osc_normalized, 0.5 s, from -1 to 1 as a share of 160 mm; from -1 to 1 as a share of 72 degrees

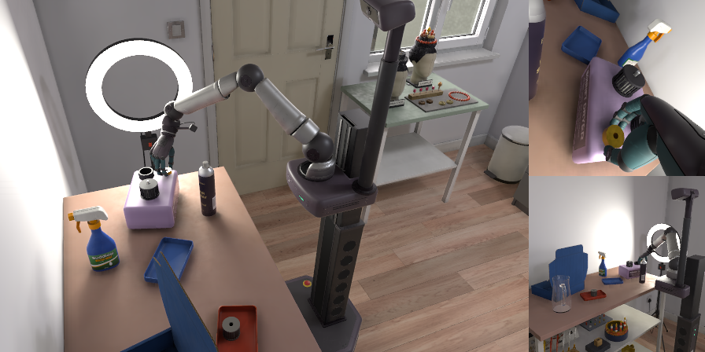R 579 -274 1126, 0 0 -100, 70 71 0, 30, tips 15 24 124, 24 68 125, 6 70 125, -10 40 64, -21 39 57. Base. Camera 736 1144 2120, -30 -75 -59, -93 36 2

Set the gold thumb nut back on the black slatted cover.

[-0.002, -0.005, 0.080, 0.002, 0.001, 0.017, 0.71, 0.008, 0.046, -0.014, -0.001, -0.020, -0.008, -0.005, -0.018, -0.007, 0.001, 0.000, -0.028, -0.002, 0.006, -0.021, 0.000, 0.000, 0.000]
